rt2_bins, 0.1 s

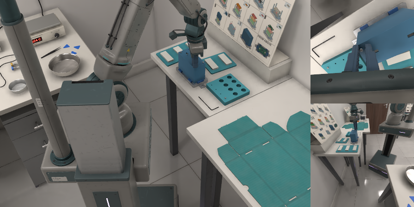R 384 -305 914, 0 0 -100, 99 11 0, 11. Base. Camera -835 -232 1899, 71 6 -70, 2 -100 -6

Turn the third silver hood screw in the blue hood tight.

0 128 128 128 128 128 167 229 128 128 128
